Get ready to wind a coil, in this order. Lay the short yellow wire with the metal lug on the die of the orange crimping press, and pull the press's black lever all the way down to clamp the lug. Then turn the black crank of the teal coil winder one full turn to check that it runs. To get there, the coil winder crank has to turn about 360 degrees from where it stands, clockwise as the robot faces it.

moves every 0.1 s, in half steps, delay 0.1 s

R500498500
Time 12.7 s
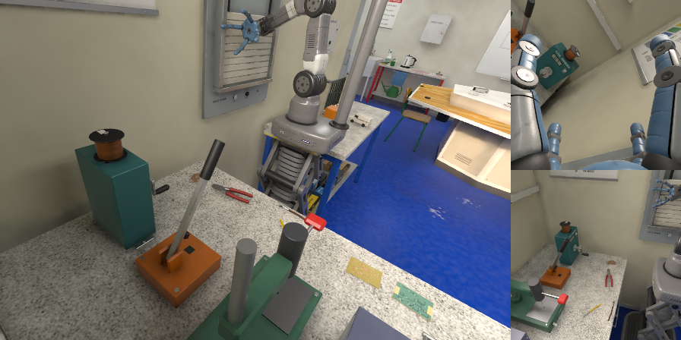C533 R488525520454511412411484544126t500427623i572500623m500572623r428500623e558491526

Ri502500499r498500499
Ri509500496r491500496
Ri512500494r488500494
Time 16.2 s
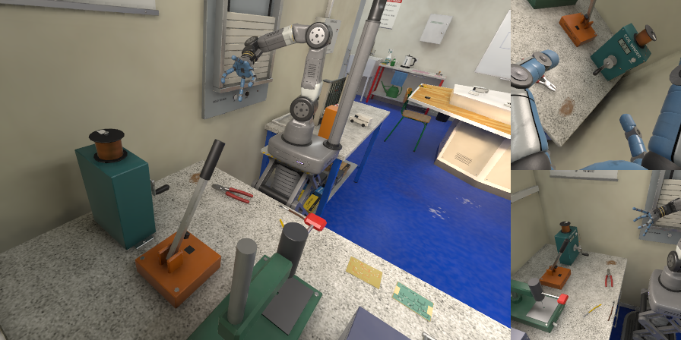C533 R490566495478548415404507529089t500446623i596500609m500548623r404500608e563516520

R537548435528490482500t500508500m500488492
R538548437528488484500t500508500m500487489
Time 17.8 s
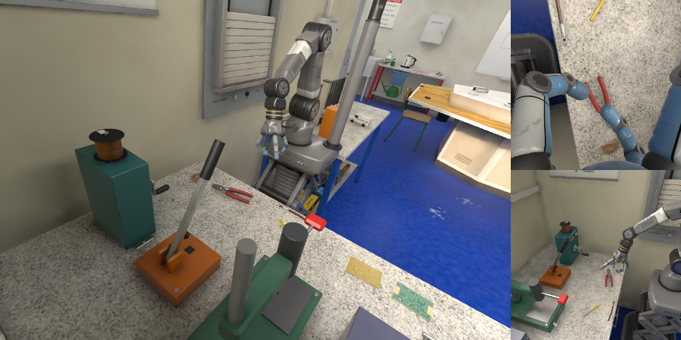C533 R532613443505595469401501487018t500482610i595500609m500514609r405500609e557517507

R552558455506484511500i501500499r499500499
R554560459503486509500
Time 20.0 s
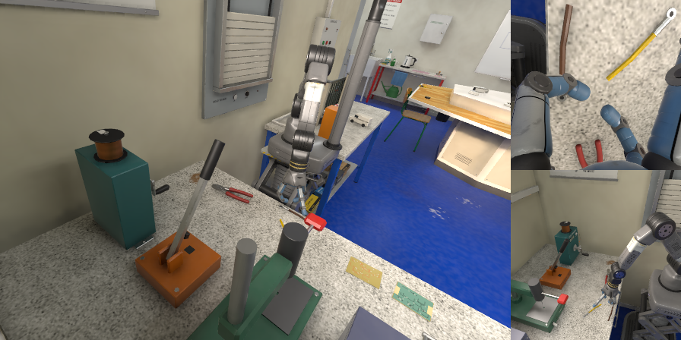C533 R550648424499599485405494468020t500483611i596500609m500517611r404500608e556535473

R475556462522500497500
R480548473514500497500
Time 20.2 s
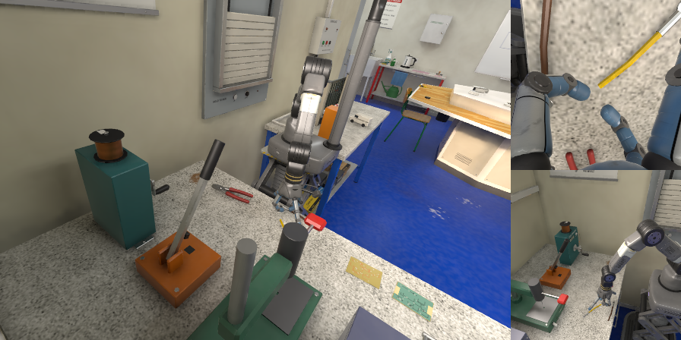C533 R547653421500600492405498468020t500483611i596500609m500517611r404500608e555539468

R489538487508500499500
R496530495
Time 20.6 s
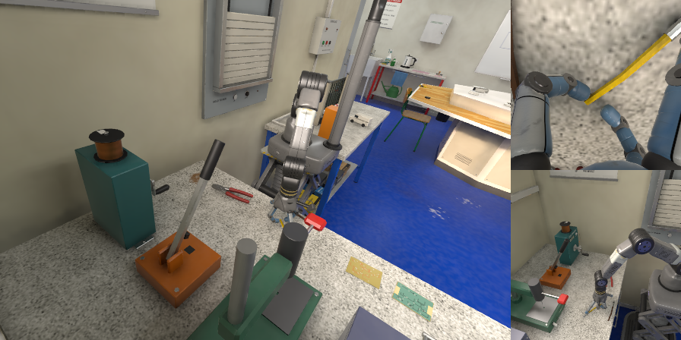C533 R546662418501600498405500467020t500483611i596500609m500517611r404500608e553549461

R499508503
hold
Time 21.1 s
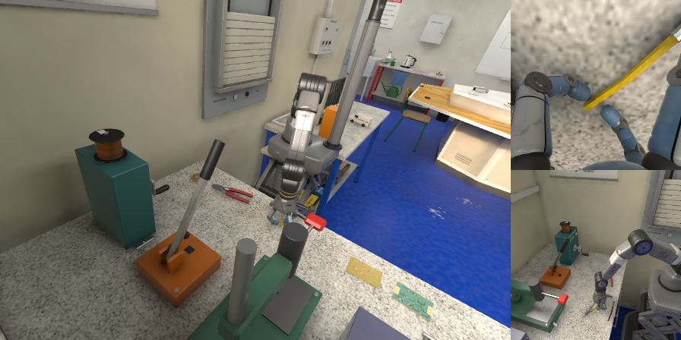C533 R545663418501600497405500467020t500483611i597500608m500517611r404500608e552551460

R501504502
R501506502t500504501m500496501
Rt500504501m500496501r500500501
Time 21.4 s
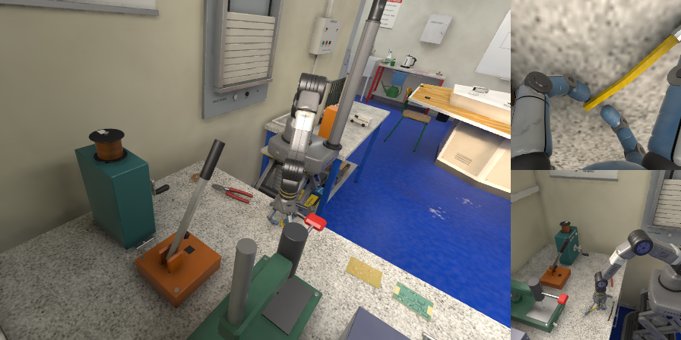C533 R546663417501600497405500467018t500484610i598500607m500516610r403500608e553551460

Rt500504501m500496501
Rt500503501m500496501
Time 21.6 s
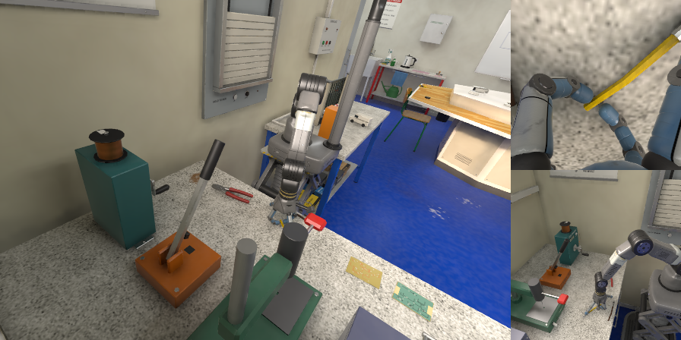C533 R546663417501600497405500467012t500487610i598500607m500513610r403500608e553551460

Rt500503501m500496501
Rt500504501m500496501
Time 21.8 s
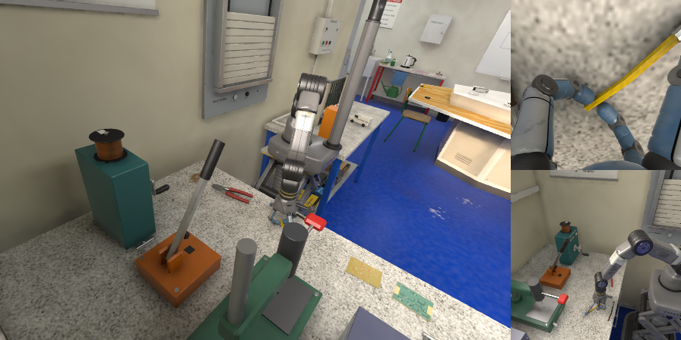C533 R546663417501600497405500467008t500489610i598500607m500511610r403500608e553551460

Rt500504501m500496501
Rt500499500m500499499
Rt500501498i497500503m500496497r502500501
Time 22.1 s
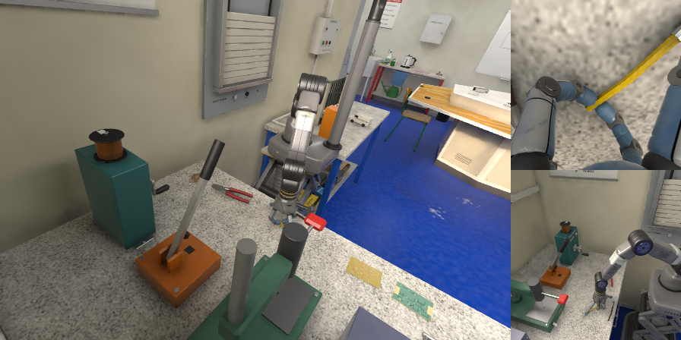C533 R546663417501600497405500467003t500492611i598500607m500509611r404500609e553551460

Rt500503497i494500505m500493495r504500504
Ri493500506m500493495r507500506
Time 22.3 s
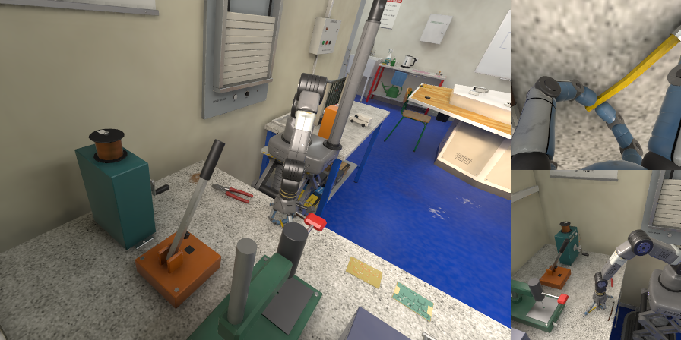C533 R545663417501600497405500467003t500491610i598500607m500508610r404500609e553551460

R499496504t500504498i494500506r508500507
R499488504i495500504r507500506
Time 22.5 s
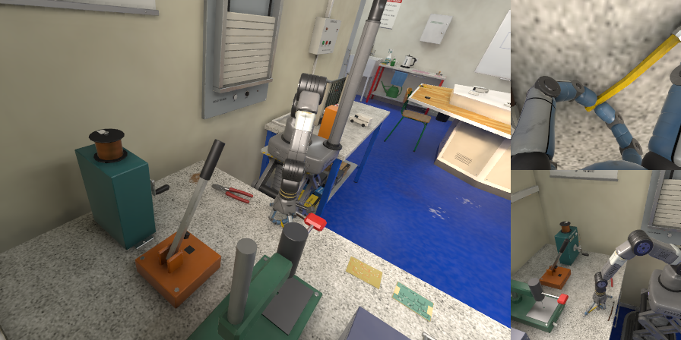C533 R545663418501600497405500467003t500492610i597500608m500508610r405500610e553551460

R499476504i494500505m500493496r507500506
R502466506t500504497i492500506r507500505
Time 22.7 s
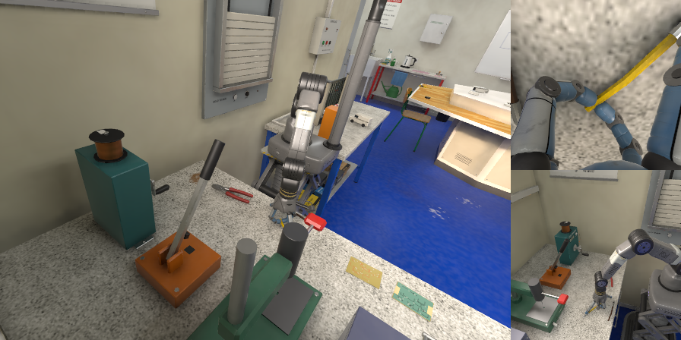C533 R545661418501600497405500467003t500492610i592500612m500508610r410500614e553549461

R501454508i493500506
R502448512
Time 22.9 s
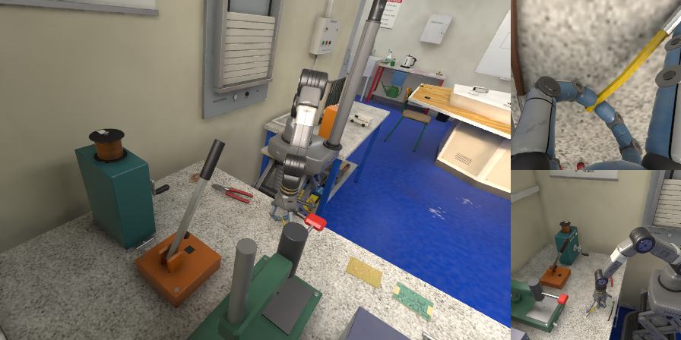C533 R546658418501600498405500467003t500492610i587500616m500508610r413500616e553548462

R501464510t500505497r504500502
R500484506i499500500r504500503
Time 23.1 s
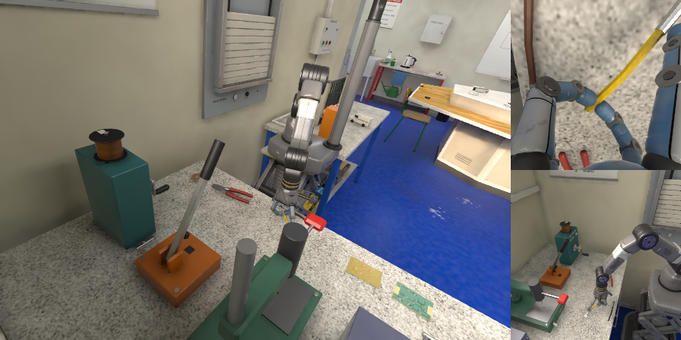C533 R546652419501600497405500467002t500492610i585500618m500508610r415500617e554543465

R499496503i498500501r505500503
Ri497500502m500492495
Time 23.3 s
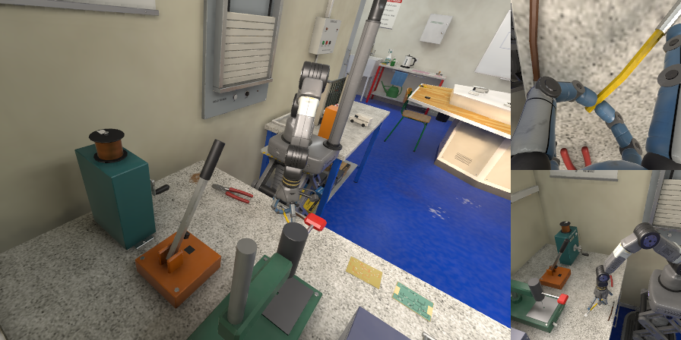C533 R546652419501600498405500467002t500492610i584500618m500508610r418500619e554543466

R499498503500498500500i496500502r500500499
R495488497498484507500r500500499
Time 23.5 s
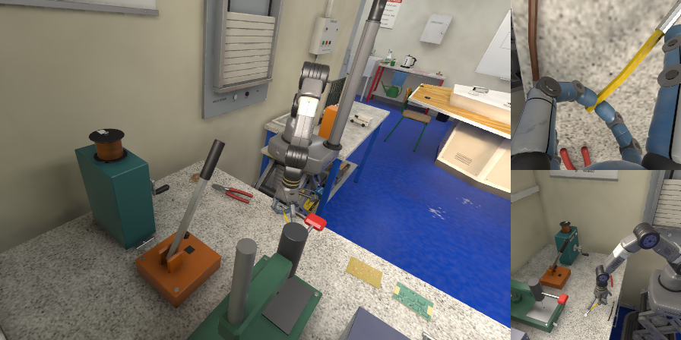C533 R546652419501600498406500467002t500492610i582500619m500508611r420500620e554543466

R488478489498468513500i498500501r502500501
R484472484498450520500i497500501r505500502
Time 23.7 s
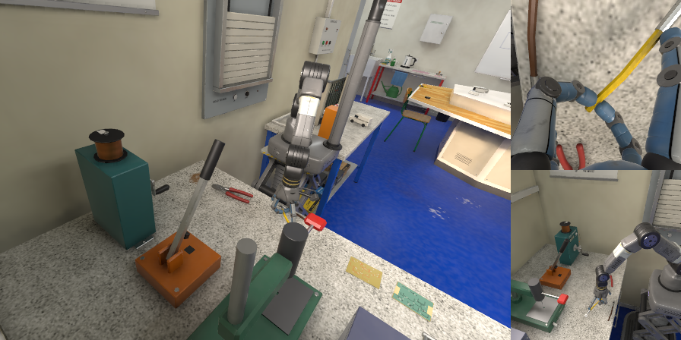C533 R544650418497600497410496457002t500492610i580500620m500508611r420500620e554542466

R482468483498438526500
R481464481499432530500
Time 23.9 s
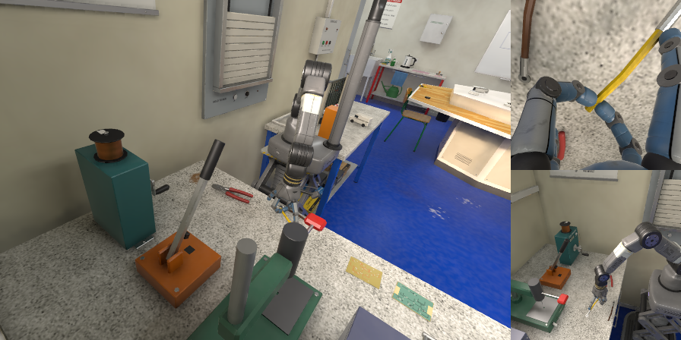C533 R543648416491599495419490442002t500492610i578500621m500508611r423500621e555542466

R480464479502432531500i498500501m500492494
R478466480505434532500
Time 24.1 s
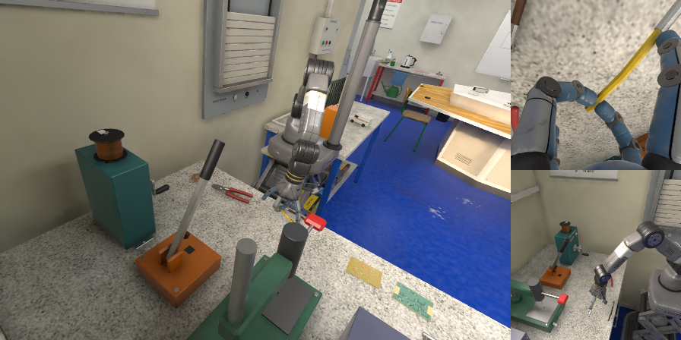C533 R540644413479597491444481420002t500492610i577500621m500508611r425500622e558540468

R478470478507436533500
R477472476509438533500
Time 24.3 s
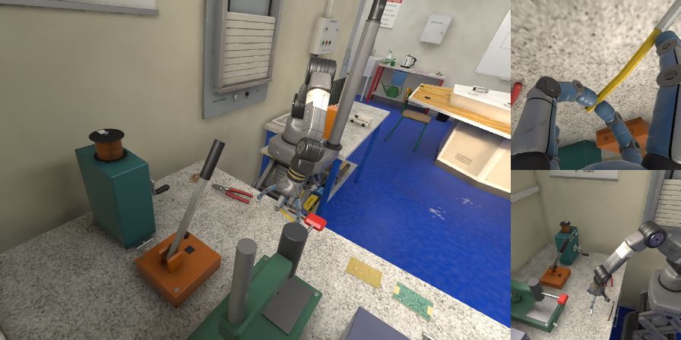C533 R538641410471595487467477408002t500492610i576500622m500508611r425500622e559539468

R476474474509440533500
R474478473512442534500
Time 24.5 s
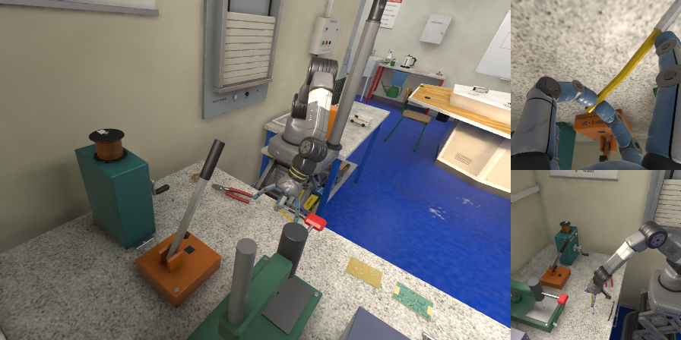C533 R535638407463591483492478403002t500492610i576500622m500508611r425500622e560539468

R474484473514442535500
R473488471514444535500
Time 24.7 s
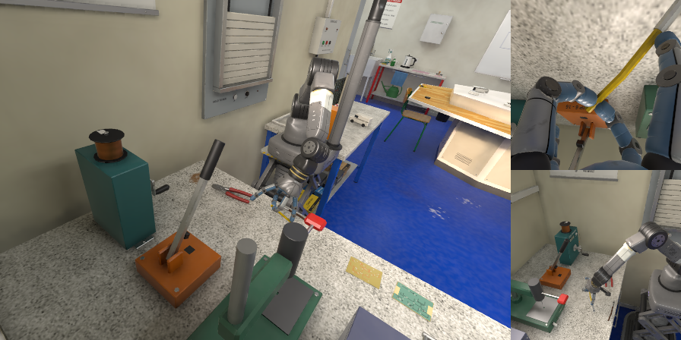C533 R532636404456587479516484403002t500492610i576500622m500508611r425500622e560540467

R473490469517446537500
R471490470517446537500
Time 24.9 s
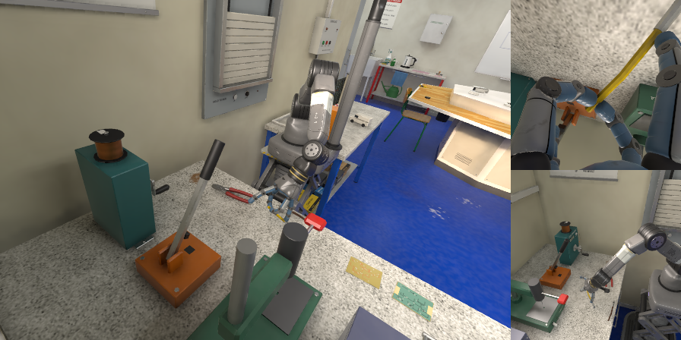C533 R530636401451583475532490406002t500492610i576500622m500508611r425500622e561540467

R471492470518448536500
R471496470519450538500
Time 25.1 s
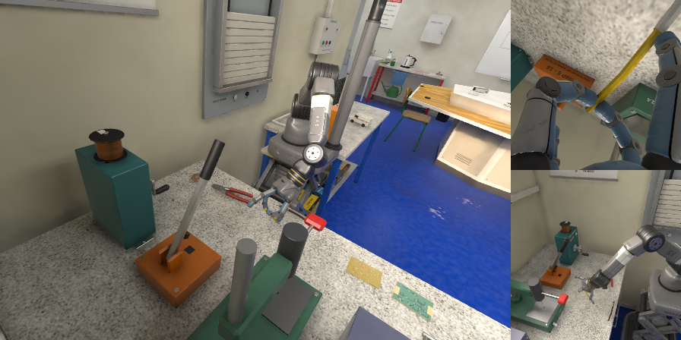C533 R526635397445577469555505417002t500492610i576500622m500508611r425500622e560543465

R473498469519450538500
R473500469521452537500
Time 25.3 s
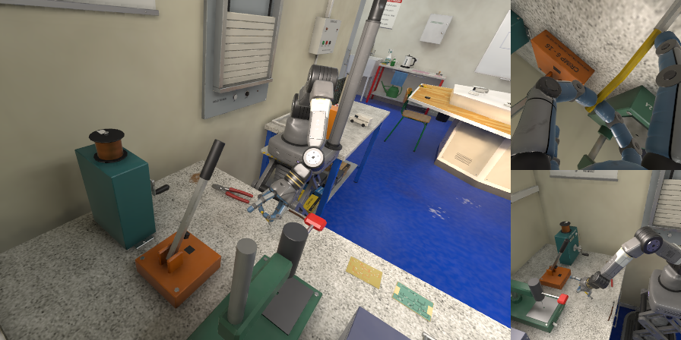C533 R523635393441572463568520429002t500492610i576500622m500508611r425500622e560545463

R471500470522454539500
R471500470522454539500
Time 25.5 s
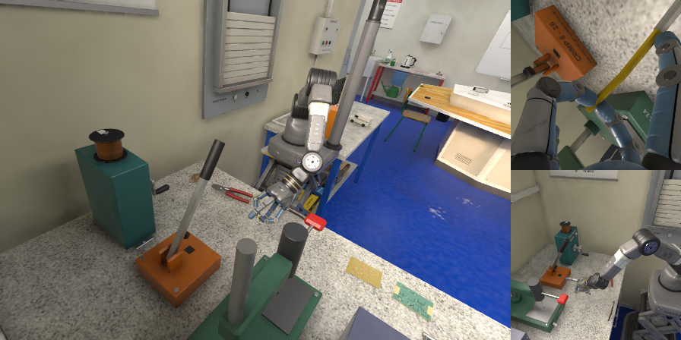C533 R519635389438567459575536444002t500492610i576500622m500508611r425500622e559548461

R473502469522456539500
R473502469522456539500
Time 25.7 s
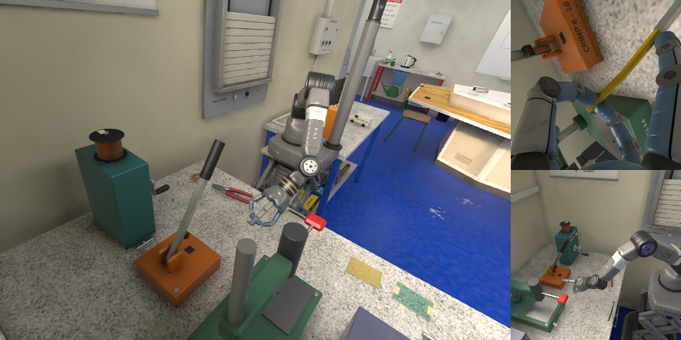C533 R517636386437563454577546457002t500492610i576500622m500508611r425500622e558549461

R471502470522456539500
R473502469522458539500
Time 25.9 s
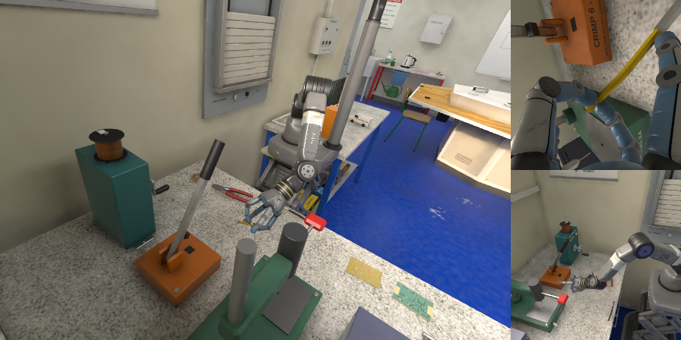C533 R514636383436557449575561474002t500492610i576500622m500508611r425500622e557552459

R471502470520460542500
R471502470520462542500
